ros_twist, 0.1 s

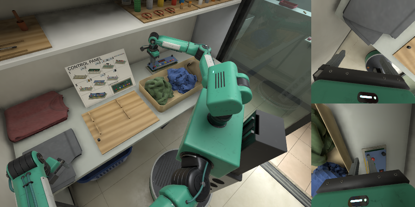R 581 -545 980, -1 0 -100, 84 -54 0, 26. L 584 442 1021, 1 0 -100, 0 -100 0, 110. Base. Camera 180 417 1752, 20 -59 -78, -91 -40 6

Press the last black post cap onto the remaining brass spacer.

right_twist: {linear: {x: 0.067, y: 0.232, z: 0.001}, angular: {x: 0.00, y: 0.00, z: 0.00}}
right_gripper: {position: 0.026}
left_twist: {linear: {x: 0.000, y: 0.000, z: 0.000}, angular: {x: 0.00, y: 0.00, z: 0.00}}
left_gripper: {position: 0.110}
cmd_vel: {linear: {x: 0.000, y: 0.000}, angular: {z: 0.00}}
